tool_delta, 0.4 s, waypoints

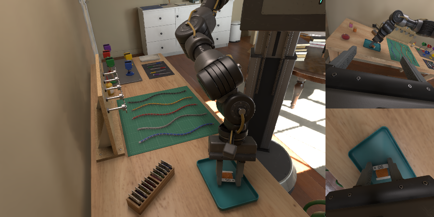R 146 479 351, -3 96 -28, -99 0 12, 38. L 509 237 408, -96 27 -10, -16 -20 97, 110. Camera 498, -4 56 83, 100 7 0

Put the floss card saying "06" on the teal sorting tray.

R500500501500500500511 L500500500
